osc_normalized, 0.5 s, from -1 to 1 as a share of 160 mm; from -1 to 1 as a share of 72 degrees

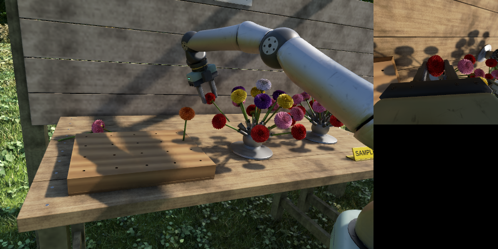R 629 -337 160, -27 -32 -91, -45 -79 42, 42. Base. Camera 205 537 349, 49 -82 -30, -84 -53 8

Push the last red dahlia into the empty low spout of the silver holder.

[-0.059, -0.094, -0.089, 0.003, 0.052, 0.060, 0.29, 0.000, 0.000, 0.000]
